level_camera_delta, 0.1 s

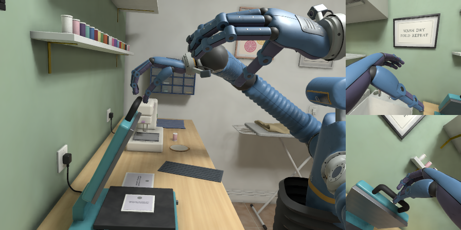R -84 94 745, -57 82 -1, -82 -57 -3, 22, tips 13 23 146, 24 60 142, 6 59 142, -10 63 138. L 79 -4 434, -72 53 44, 68 43 59, 116, tips 15 27 139, 23 -111 142, 6 -111 142, -11 -111 137. Camera 508, 1 20 98, 100 -6 0

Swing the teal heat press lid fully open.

R539489501500500496525t502484498i499511500m500513500r500509500 L501500500500500500500
